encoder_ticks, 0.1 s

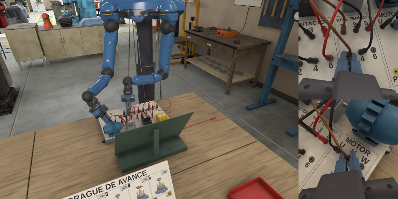R joints 2 23 69 38 -86 -81, 603 -98 68, 12 62 -78, 98 -20 0, 10. L joints -47 0 100 -33 -81 61, 459 -10 67, 61 15 -78, 24 -97 0, 10. Torso joints 781. Base. Camera 1542 363 846, -84 -17 -51, -19 98 -2
2074,2313,2834,2485,1067,1121,10,1517,2047,3189,1668,1131,2737,10,781,0,0,2048

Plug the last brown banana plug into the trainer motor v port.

2074,2314,2832,2485,1068,1120,25,1517,2048,3188,1668,1132,2737,21,781,0,0,2048
